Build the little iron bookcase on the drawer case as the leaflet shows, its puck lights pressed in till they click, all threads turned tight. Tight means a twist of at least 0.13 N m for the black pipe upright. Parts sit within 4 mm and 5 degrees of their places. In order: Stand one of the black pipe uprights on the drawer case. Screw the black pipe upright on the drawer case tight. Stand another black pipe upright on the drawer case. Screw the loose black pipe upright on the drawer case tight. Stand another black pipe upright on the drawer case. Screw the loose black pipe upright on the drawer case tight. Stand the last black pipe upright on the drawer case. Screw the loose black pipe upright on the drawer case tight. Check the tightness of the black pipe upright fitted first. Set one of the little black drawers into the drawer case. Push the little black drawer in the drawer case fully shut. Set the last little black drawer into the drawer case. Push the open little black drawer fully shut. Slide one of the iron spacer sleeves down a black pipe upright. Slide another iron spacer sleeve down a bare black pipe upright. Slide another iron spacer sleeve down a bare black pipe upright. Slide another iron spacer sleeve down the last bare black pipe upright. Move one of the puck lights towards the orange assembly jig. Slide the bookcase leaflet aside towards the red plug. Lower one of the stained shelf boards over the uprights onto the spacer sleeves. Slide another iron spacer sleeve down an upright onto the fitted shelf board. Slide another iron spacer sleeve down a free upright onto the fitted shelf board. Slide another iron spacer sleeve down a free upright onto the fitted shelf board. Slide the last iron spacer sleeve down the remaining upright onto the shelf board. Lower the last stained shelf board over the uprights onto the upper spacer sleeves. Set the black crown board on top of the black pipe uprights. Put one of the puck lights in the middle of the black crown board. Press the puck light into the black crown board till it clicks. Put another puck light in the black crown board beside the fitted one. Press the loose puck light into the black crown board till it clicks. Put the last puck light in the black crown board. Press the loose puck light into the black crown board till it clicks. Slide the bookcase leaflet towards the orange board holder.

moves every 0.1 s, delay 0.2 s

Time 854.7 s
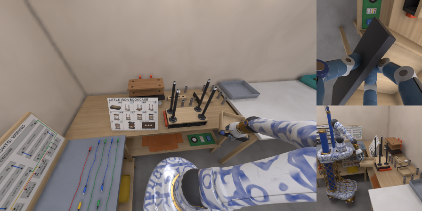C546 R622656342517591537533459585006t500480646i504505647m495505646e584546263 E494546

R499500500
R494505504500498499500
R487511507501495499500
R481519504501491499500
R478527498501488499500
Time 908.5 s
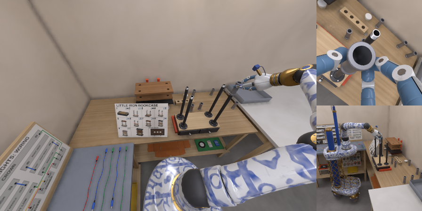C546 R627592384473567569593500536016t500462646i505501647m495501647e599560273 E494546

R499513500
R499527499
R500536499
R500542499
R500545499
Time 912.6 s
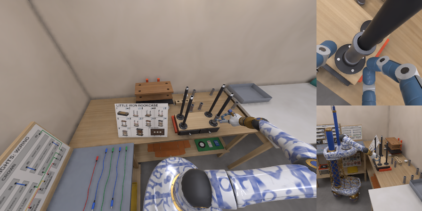C546 R630665377474568569594500534031t500445647i506502645m492504647e616589265 E494546

R473508465500514500500
R473508483500515500500
R475506502500516501500i500501500
R478505522500517501500
R480504534500518500500
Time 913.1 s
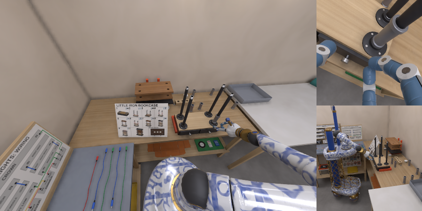C546 R619666360491567574599500512033t500444647i507503646m492504647e610577249 E494546

R482503541500518499500
R484503543500517499500
R486505546501518499500
R488506547501518499500
R490507548500517499500
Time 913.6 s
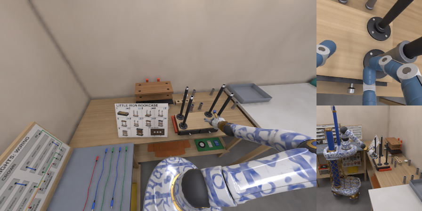C546 R609669377515566573598501480033t500444647i507504647m492504647e605568275 E494546

R492508547500516499500
R495510545500515499500
R499511545500514499500
R501511544500513499500
R501512543500512499500e480527540
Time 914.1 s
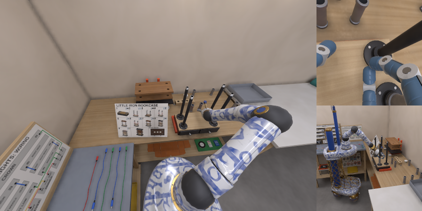C546 R606673402537565566587501451033t500444647i507504647m493504647e594572307 E494546

R502513542500512499500e481531536
R502512541501511500500
R501509532501509500500
R500506522500506499500
R500503512
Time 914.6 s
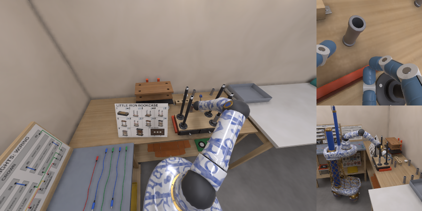C546 R607679424551565556574500433033t500444647i508504647m493504647e584586327 E494546

R500501505501500500500
R500499501501500500500
hold
R500500501
R502502503
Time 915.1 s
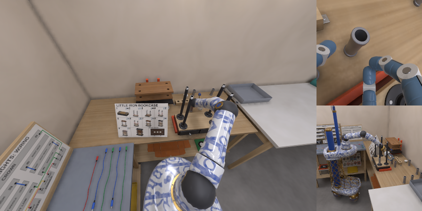C546 R608681430555565553570500428033t500444647i507504647m493504647e580591332 E494546

R504504506
R507509510501500500500
R510513512
R512515512
R512515511
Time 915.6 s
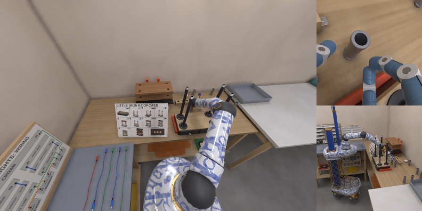C546 R610683432555564553570500428033t500444647i507504647m493504647e580595333 E494546

R509514511501499499500
R506511511
R503507508
R501504505
hold
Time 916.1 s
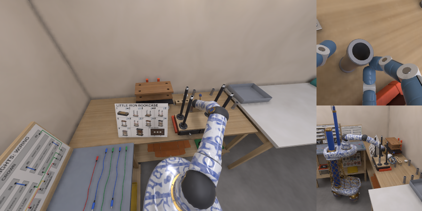C546 R615691439555563554570500429033t500444647i507504647m493504647e578606337 E494546

R499500501i499499500
Ri498499500
hold
Rt500503500i497498500m503498500
Rt500506500i497498500m504498500
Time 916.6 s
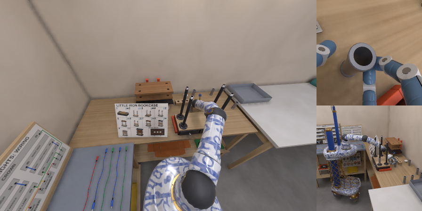C546 R615692440555563554570500429033t500444647i507504647m492504647e577608337 E494546

Ri497498499
Rt500505500
Rt500505500
Rt500505500
Rt500505500
Rt500505500
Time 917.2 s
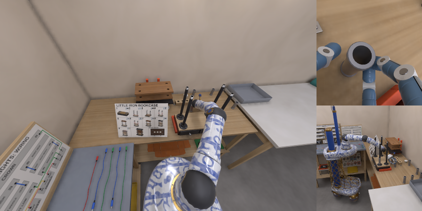C546 R615692440555563555570500429026t500451647i507503648m493503648e577608337 E494546

Rt500505500
Rt500505500
Rt500505500
Rt500505500
Rt500505500
Rt500505499i491495495m510495495
